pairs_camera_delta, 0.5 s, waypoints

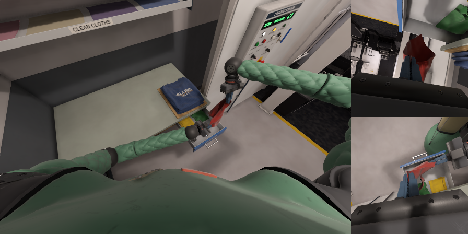R 334 -99 735, 15 80 58, -90 35 -25, 2. L 247 64 847, 73 -14 67, -54 -71 44, 2. Base. Head 0 58. Camera 1664, 0 -52 -85

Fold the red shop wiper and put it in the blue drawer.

R: position x=+5 y=+14 z=+13 rotation rx=-1.5 ry=-1.7 rz=-0.6 grip=+1 | L: position x=-34 y=+4 z=-37 rotation rx=-6.5 ry=-8.8 rz=+6.1 grip=+1 | head pan=-0.1 tilt=-0.1
